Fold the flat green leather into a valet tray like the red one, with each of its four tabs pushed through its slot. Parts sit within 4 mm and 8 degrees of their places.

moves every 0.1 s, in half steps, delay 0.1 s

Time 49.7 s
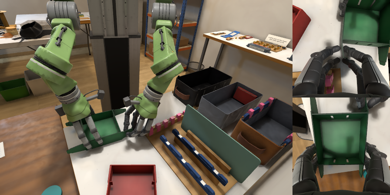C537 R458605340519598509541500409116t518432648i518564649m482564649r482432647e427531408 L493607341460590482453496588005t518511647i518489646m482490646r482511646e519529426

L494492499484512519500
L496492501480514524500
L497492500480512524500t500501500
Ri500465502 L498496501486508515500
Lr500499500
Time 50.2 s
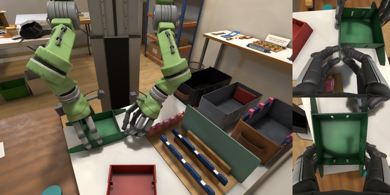C537 R458605340519598509540500409116t518432648i518564649m482564649r482432647e427531408 L492605340443578475461501592004t518509646i518489647m482490646r482512647e521531429

hold
hold
Lr500498499
Lt500496500i500505500m500505500r500499499
hold
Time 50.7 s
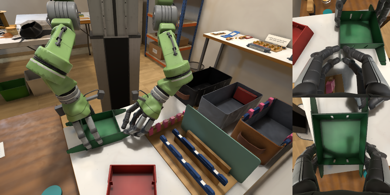C537 R458605340519598509541500409116t518432648i518564649m482564649r482432647e427531408 L491604340441577474462502592005t518510646i518489647m482490646r482511647e521531429

Lt500496500i500505500m500499500
Lt500500499i500502499m500502499r500497499
Lt500494497i500512494m500512494r500487495
Lt500485492i500524486m500525486r500475487
Lt500477486i500534476m500535476r500465477
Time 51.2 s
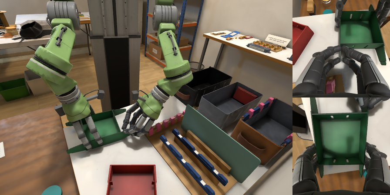C537 R458605340519598509541500409116t518432648i518564649m482564649r482432647e427531408 L492604340441577474462502592000t518506646i518493646m482492646r482510646e521531429

Lt500485491i500525485m500525486r500475486
Lt500493496i500515492m500515493r500484493
Lt500500499i500505498m500505498r500494498
Lt500503500i500501499m500502499r500498499
hold
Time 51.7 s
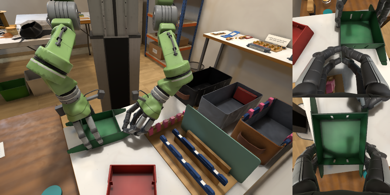C537 R458605340519598509541500409116t518432648i518564649m482564649r482432647e427531408 L492604340441576474462502592000t518506645i518494646m482494646r482509646e521531429

Li500501499
Rt500526503r500531504 Lt500495498i500508496m500511495r500489495
Lt500486493i500520489m500523488r500477488
Lt500490495i500516491m500518490r500481490
Lt500503499i500501497m500503496r500495496
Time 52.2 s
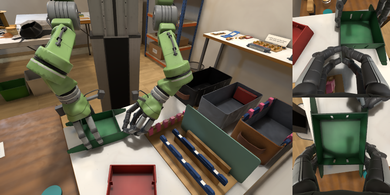C537 R458605340519598509541500409116t518432648i518564649m482564649r482432647e427531408 L492605340441577474462502592000t518505644i518494645m482495645r482508645e521531429

Lt500516502i500486502m500488501r500509501
Lt500518503i500481503m500484502r500514502
Li500484503m500483502r500515502
Lt500505501m500491501r500508501
Li500498500
